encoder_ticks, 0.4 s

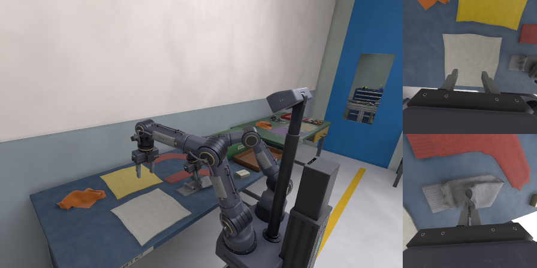R joints -60 53 -24 67 -6 88 47, 422 89 877, -2 -26 -97, -7 -96 26, 4. L joints -6 12 -23 68 -13 91 -18, 446 406 1012, 9 0 -100, 0 -100 0, 56. Torso joints 341. Base. Camera -332 852 1523, 66 -68 -33, -70 -71 6
1367,2650,1773,2807,1979,3048,2578,4,1977,2184,1787,2816,1900,3082,1842,56,341,0,0,2048

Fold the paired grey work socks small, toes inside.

1377,2747,1786,2726,1964,3055,2562,2,1976,2184,1787,2816,1900,3082,1843,56,341,0,0,2048
